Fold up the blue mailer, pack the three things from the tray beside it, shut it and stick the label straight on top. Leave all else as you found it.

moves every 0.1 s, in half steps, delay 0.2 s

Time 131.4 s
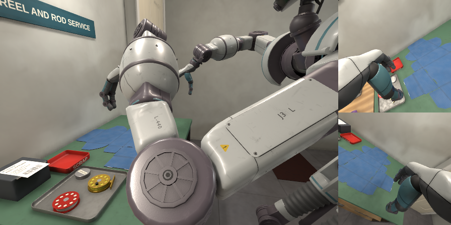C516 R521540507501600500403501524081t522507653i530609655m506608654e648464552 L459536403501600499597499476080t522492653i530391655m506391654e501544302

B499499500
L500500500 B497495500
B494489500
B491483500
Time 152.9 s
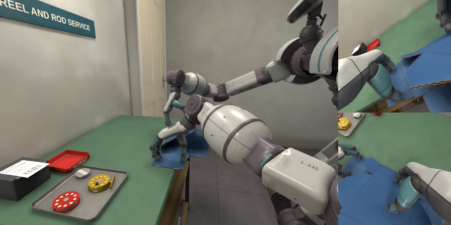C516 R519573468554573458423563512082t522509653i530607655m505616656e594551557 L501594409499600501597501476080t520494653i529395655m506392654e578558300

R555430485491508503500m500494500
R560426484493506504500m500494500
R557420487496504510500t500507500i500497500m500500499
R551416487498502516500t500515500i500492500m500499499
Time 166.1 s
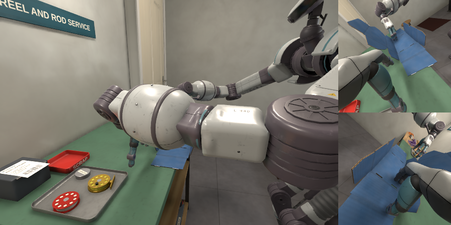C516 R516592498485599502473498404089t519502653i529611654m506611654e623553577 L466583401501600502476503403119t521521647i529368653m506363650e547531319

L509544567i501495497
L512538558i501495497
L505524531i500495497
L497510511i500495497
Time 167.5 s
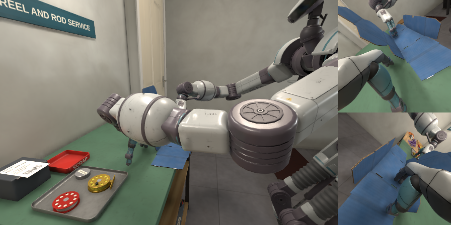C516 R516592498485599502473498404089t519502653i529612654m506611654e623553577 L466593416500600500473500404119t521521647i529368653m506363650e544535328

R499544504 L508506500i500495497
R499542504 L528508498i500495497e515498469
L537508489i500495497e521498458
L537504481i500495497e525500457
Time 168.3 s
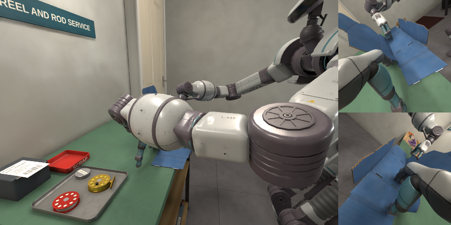C516 R516592498485599502473498404089t519502653i529612654m506611654e623553577 L478593411499600500473499404119t521521647i529368653m506363650e551535315

L541494508501500501500i501492493e520496469
L539492518503500506500i501491492e517494472
L538490525505500511500i501492494
L533488529507502521500i501496497
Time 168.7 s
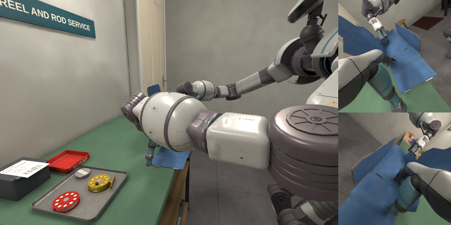C516 R516592498485599502473498404089t519502653i529611654m506611654e623553577 L488590412496600500474500404119t521521647i530362647m506363650e555534308

L531490534508502528500i501498499
L525494543509500530500i501500501
L518506550511500528500i500504505
L512520558509502527500t500499501i499505505
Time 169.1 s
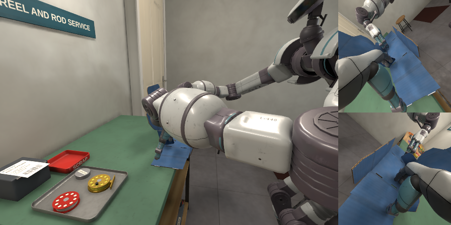C516 R516592498485599502473498404089t519502653i529611654m506611654e623553577 L495587420477597506474499404119t521521647i531357644m505364651e561534302

L499528559505502517500i499505504
L482530559503500506500e477518536
L477522545m500498500
L484512521500500500500
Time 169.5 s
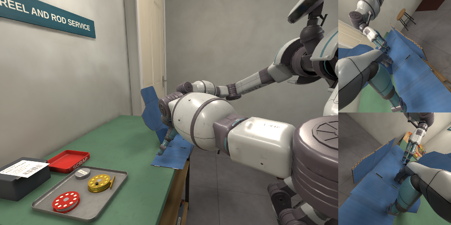C516 R516592498485599502473498404089t519502653i529611654m506611654e623553577 L495591432464593510473500404119t521521648i530363649m506364651e559538305

L497480494m500498500
L505434473
L509408463
L513408462500500497500
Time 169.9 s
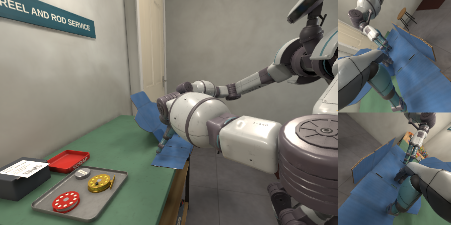C516 R516592498485599502473498404089t519502653i529612654m506611654e623553577 L495585432464593510473500404119t521520648i530363649m506362651e559535305

L529434455496500490500m500501500
L550464446495500483500e529460455
L567488440495500477500
L576498435492500474500
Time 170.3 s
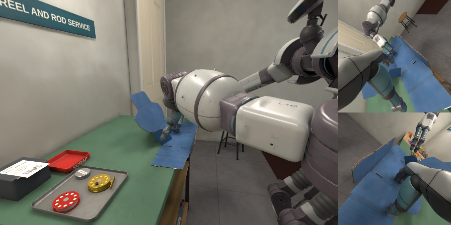C516 R516592498485599502473498404089t519502653i529612654m506611654e623553577 L503569421469595509473500404119t521520648i530363649m506362651e564527296

L579502435491500473500
L579502435492500472500
L576508438493500473500
L573514440492500474500e549470458
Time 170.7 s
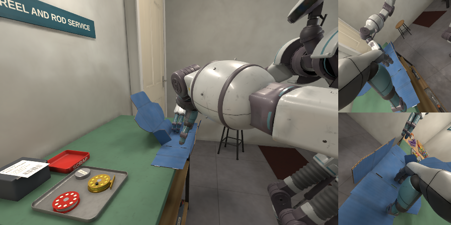C516 R516592498485599502473498404089t519502653i529612654m506611654e623553577 L522568407486599504473500404119t521521648i530363649m506363651e575521285

L556538457493502479500e537480470
L527572482496500487500
L508602500
L500612508499500496500
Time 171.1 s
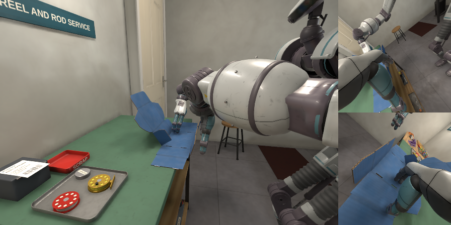C516 R516592498485599502473498404089t519502653i529612654m506611654e623553577 L535576397498600501473500404119t521521648i530363649m506363651e583518278

L486586511
L464544512
L463514511
hold
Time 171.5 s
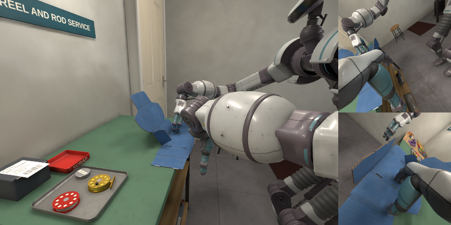C516 R516592498485599502473498404089t519502653i529612654m506611654e623553577 L533593399500600500473500404119t521521648i530363649m506363651e581525282

hold
L496502501
hold
hold
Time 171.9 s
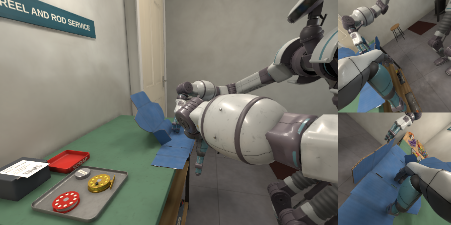C516 R516592498485599502473498404089t519502653i529612654m506611654e623553577 L531593400500600500473500404119t521521648i530363649m506363651e579526283

L494502503
hold
hold
L490502501
L475502497
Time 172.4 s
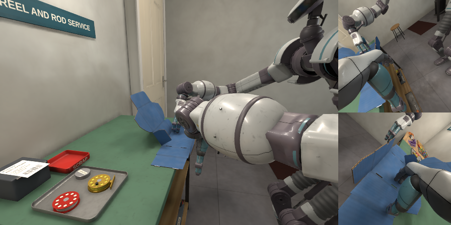C516 R516592498485599502473498404089t519502653i529612654m506611654e623553577 L531593400500600500473500404119t521521648i530363649m506363651e579526283

L456504495
L449502499e481500512
L449500505
L447498512
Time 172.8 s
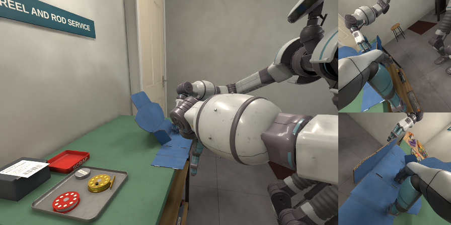C516 R516592498485599502473498404089t519502653i529612654m506611654e623553577 L524593399500600500473500404119t521521648i530363649m506363651e577527285

L450498520
L457496530499500499500m499500500
L461498538499500496500
L468500545497498491500
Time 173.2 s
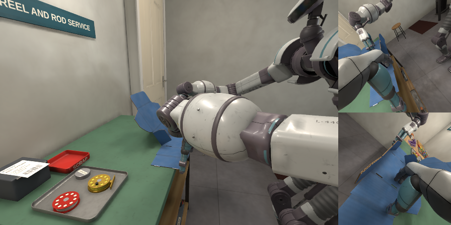C516 R516592498485599502473498404089t519502653i529612654m506611654e623553577 L515591402500600500473500404119t521521648i530363649m507363651e571529290

L472500549497498489500
L482502556495500486500
L492504561495500483500m499498499e454512556
L503506564495500483500m499498499
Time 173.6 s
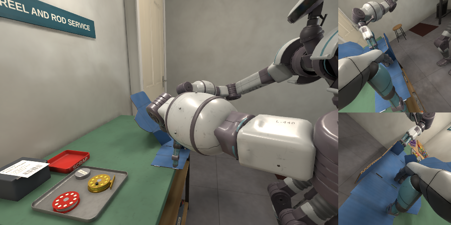C516 R516592498485599502473498404089t519502653i529612654m506611654e623553577 L511590412509600498473500404119t521520648i530363649m506364651e561533301

L516510563495500483500
L530512554497500489500
L540514542m500501500
L527512522
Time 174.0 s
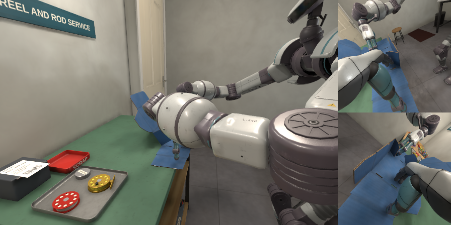C516 R516592498485599502473498404089t519502653i529612654m506611654e623553577 L515591425520598495473500404119t521520648i529365650m505362650e554536311

L506500506i501498499
L483464491
L469426483m501500501e493462490
L466410477500498500500e492454489
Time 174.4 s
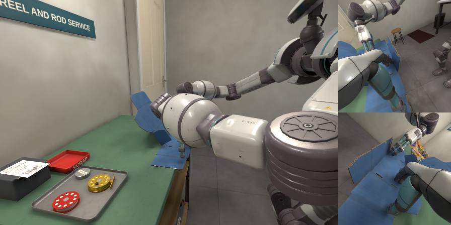C516 R516592498485599502473498404089t519502653i529612654m506611654e623553577 L518589426520598495473500404119t521520648i530363649m505363650e555536311

L471416475500498503500t500498501i500501501m501501501e496458484
L488444473501496510500t500494503i500505503m500505502
L505470470502492520500t500491504i500508505m500508504
L519488468504488527500t500490504i500511505m500510503
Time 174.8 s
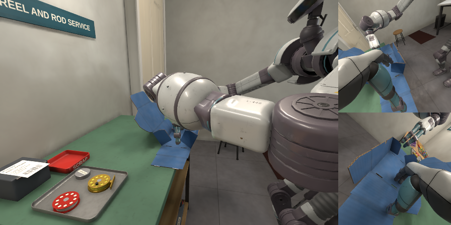C516 R516592498485599502473498404089t519502653i529612654m506611654e623553577 L514571421516599496475500403119t521519649i530363650m506364651e555527306

L525496468505486531500t500490503i500511503m500511502
L527502468505486531500t500491501i500511501m500511500
L529502469505486531500i500509500m500511500
L527502471505486531500i500508500m500511500
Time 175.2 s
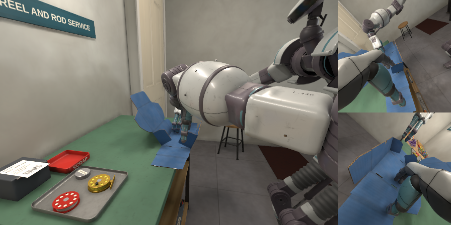C516 R516592498485599502473498404089t519502653i529612654m506611654e623553577 L519569413493600499485498401109t522507654i530378655m506377654e568523291

L527506471505486531500t500496500i500509500m500511500
L524522474504490533500t500493500i500511500m500511500
L523544481502494534500t500490500i500511500m500511500
L520574489501500535500t500489500i500511500m500511500
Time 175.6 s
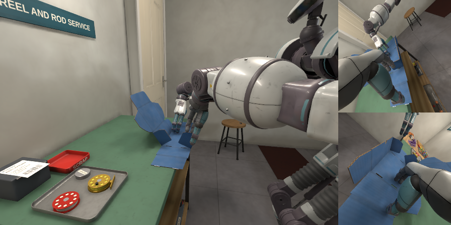C516 R516592498485599502473498404089t519502653i529612654m506611654e623553577 L525570406468595500495499400091t522501653i530389655m506391654e583517278

L517596495499506534500t500489500i500511500m500510500
L517604497498506532500t500489500i500505500m500505500
L514602497495506532500t500489500i500505500m500504500e523528492
L516600499495506532500t500495500i500504500
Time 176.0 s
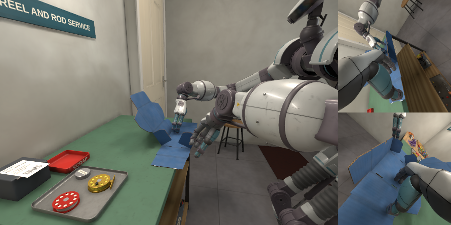C516 R516592498485599502473498404089t519502653i529612654m506611654e623553577 L529587404445584501494497400065t522488653i530402655m506402654e592520274

L516598499497506531500t500501500i500501500m500501500
L511578497498504524500t499500500i500501500
L501540499t500497500i500502500m500501500
L496514501t501487499i500508499m500504499
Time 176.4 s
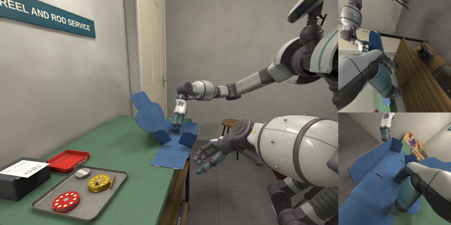C516 R516592498485599502473498404089t519502653i529612654m506611654e623553577 L532605404428569502491494401059t521484653i530404655m506404654e596528274

Lt500499500i500499500m499500500
Lt500501500i500497500m500499500
Lt499504500
L491506503500500500500t500501500
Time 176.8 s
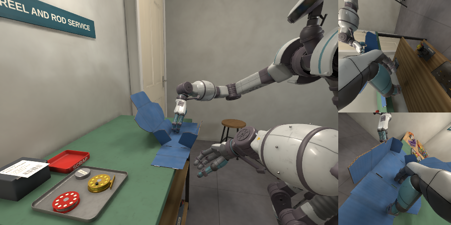C516 R516592498485599502473498404089t519502653i529612654m506611654e623553577 L532606403427568502491493401053t522479653i530406655m506405654e597529274

L483514508501498507500
L471522514504496516500
L466522516505494520500
L463516514507494524500
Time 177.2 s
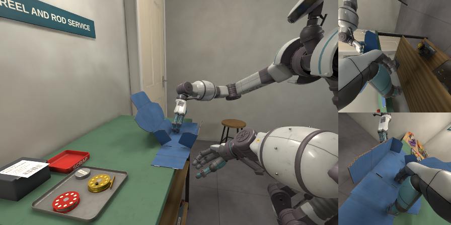C516 R516592498485599502473498404089t519502653i529612654m506611654e623553577 L529608405423564502493494400055t521480653i530404655m506404654e597534275

L463512514508494526500
L467506509508494523500e517544512
L476478498504496510500e503498497
L482450484500498494500e490448481
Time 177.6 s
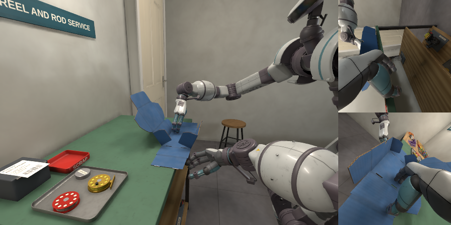C516 R516592498485599502473498404089t519502653i529612654m506611654e623553577 L522609407413550501498499400055t521480653i530404655m506404654e600544278

L485436484500502480500
L486436491500504472500
R499542504 L486434503499500467500m499500500
L488434517501498466500m498500500
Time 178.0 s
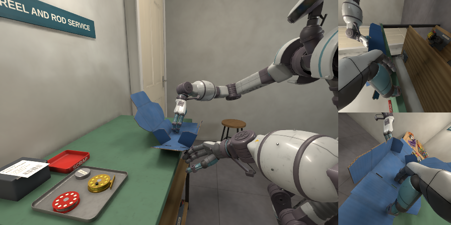C516 R516592498485599502473498404089t519502653i528612654m506611654e623553577 L520597404419559502497500400055t521480653i530404655m507404654e597530274

L494436531501496466500
L498440544501494469500
L498472527499498476500m499499501
L493520490499504484500
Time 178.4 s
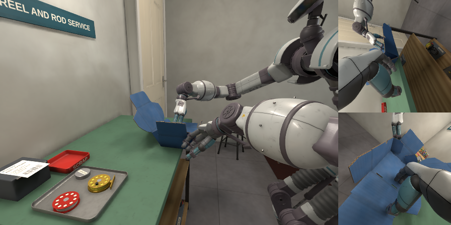C516 R516592498485599502473498404089t520502653i528612654m506611654e623553577 L520583409434575500500500400055t521480653i530404655m506405654e588524277

R503524503t502500501i502502501m500503501 L491544467500508489500m499499501
R507498504t502493501i502508501m500510501 L493536467500512489500m500499500
R517480520496498496500t502488500i502511501m500516500 L505500485497516486500
R526470547497500491500t501485499i501511500m500515500 L518456507496518479500
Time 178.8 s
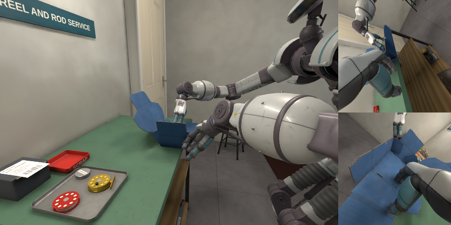C516 R516592498486599502473498404093t520502654i529615655m506615655e623552577 L520589404442581504494500400055t521480653i530404655m505404655e590520275

R537472570499500487500 L531428523495520474500m501501499
R544480586499500484500i500505499m500504500e538464533 L532422533496520473500t500496500i500503500m501503499
R541488594499500484500t500499500i500502499m500499499e543464533 L523432550496510473500t500491499i500505499m501504499
R532496600497500489500t500497499i500504498m500502499e545470529 L514450578496492476500t500500501i500501500m500499500
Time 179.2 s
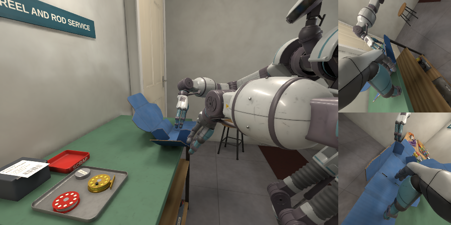C516 R524587512494600501473499404119t521488652i530627655m506630655e630547583 L526576408457590509479500402054t521479653i530404655m506405654e586516276

R522504604499500493500t500494497i500510495m500506497 L507466599496480479500t500501500m500500501e404530576
R512506602t500492496i500510495m500508496 L504470608498476480500i500498501e401530587
R487502587i500510495 L494478603498476480500i500501500e406530593
R448500561i500507496 L473496596499476479500m500501500e418532596
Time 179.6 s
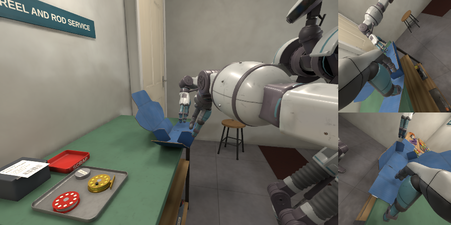C516 R529586533499600500473499404119t521483650i530630653m506634652e639541589 L528567427472596503490500400052t521477653i530406655m506406655e567522291

R412496538i500507496 L452514588500476475500e429530594
R396496528i500506497 L438526585502478473500
R395498524i500505497 L439540575502480476500
R399496519503500500500i501505497 L454554559502484482500
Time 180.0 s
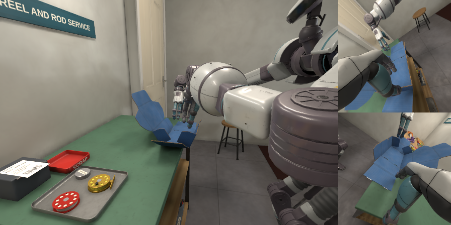C516 R514585544500600499473499404119t521479648i529632653m506637650e626542584 L520569447490600499508499400051t521478653i530407654m506406655e550528312

R418504501i501505497 L473572535503490489500
R447516468i501505497 L487588513e508538511
R470528443i500505497 L497588500
R481534432i500505497e482516481 L501568496501500501500
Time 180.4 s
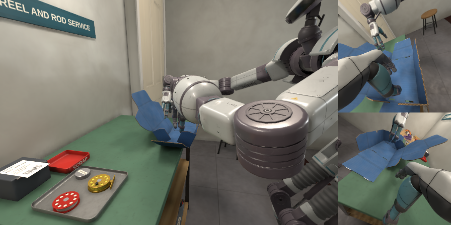C516 R496587545500600499474499404119t521479648i530632653m506637650e609542574 L514584456501600499516499401050t521478653i530407654m506406655e547536323

R487532443i500505497 L501552496
R495516472i500505497 L500546500
Ri500505497 L500538500
Ri500505497 L500538497t500498500
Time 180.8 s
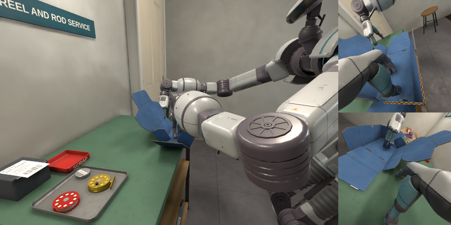C516 R494592533500600500473500404119t521479648i530632653m506637650e606545571 L514594456500600500517500401050t522479653i530408654m506408654e549541323

Ri500505497 Li500500501m500499500
Ri500505497 Lt501494500i500502500m500501500
Ri500505497 Lt501492500i500503500
R504502499i501505497
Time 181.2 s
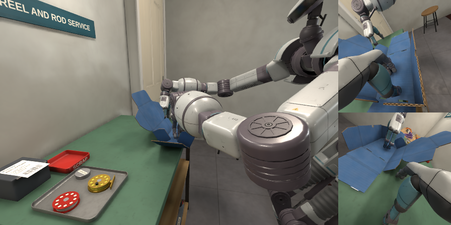C516 R494592533500600500473500404119t521479648i529632653m506637650e606545571 L514594457500600500517500401051t521480653i530409654m506408654e549541323

R524502496i501505497
R540502498i501505497 Lt500493500i500502500
R545500504i500505497 Lt500494500
R545498504i500503497 Li500501500
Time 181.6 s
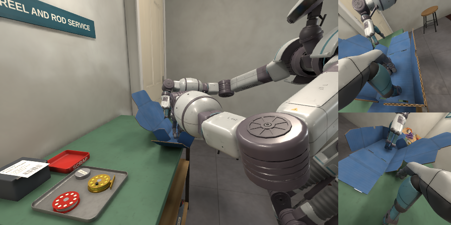C516 R500592533499600500473500404119t521479648i530632653m506637650e611546574 L514594457501600499517499401050t521479653i530409654m506408654e548541323

R544494499i500506496 Lt500495500
R541494491i501506495 Lm500499500
R538492482i501508495e535492522
R534488472500500500500
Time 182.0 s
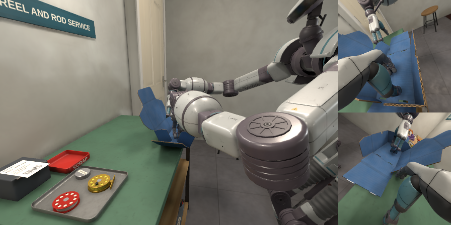C516 R510590533499600500473500404119t521479648i530635650m506637650e621546579 L514594457500600499517499401050t521480653i530409654m506409654e548541323

R527486465501500504500
R519486459501500510500i500502500 Lm500500501
R512486458504500518500
R506488452507500527500i500500501 Lt501494499
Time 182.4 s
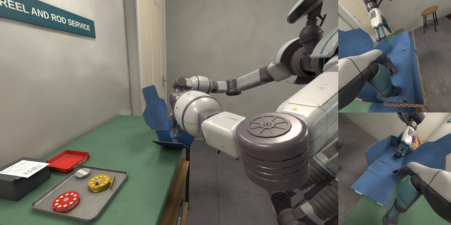C516 R517587525495600502473501404119t521479648i530639647m506637650e627545583 L514594457501600499517499401050t521479653i530409654m506408654e548541323

R498492449508498531500i500498501 Lt500494500
R491502445508498531500i500497502m500502500
R485518445507498530500m501503500
R477530447505498523500i500498501
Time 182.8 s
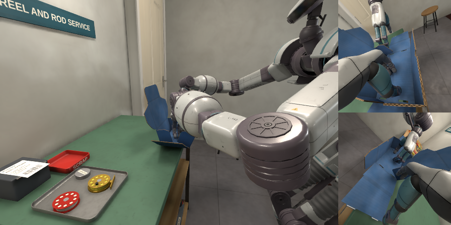C516 R517585514473596508473501404119t521479648i530639648m505635651e633547584 L514594457500600499517499401050t521479653i530409654m506408654e549541323

R463534456
R461530468e466516477 Lt500495500
R475518485m499502499 Lt500496500i500500501
R496488504
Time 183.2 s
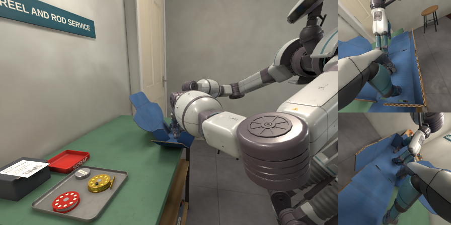C516 R511590505464593510474500404119t521479648i530637649m507637651e629552580 L514594457500600499517499401050t521479653i530409654m506408654e548541323

R512446516 Lt500496500
R518412524 L500540494m500499500
R519404526 Lt500497500i500499500
R531422523499502496500m500499500
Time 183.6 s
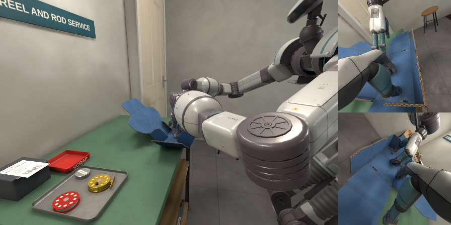C516 R513579507463592510474500404119t521479648i530637649m506638650e630547583 L514594457500600499517499401050t521479653i530409654m506409654e549541323

R552448519496502490500
R575476514495500483500
R589492511493500479500e555466531 Lt500495500i500501500
R595502509493500476500
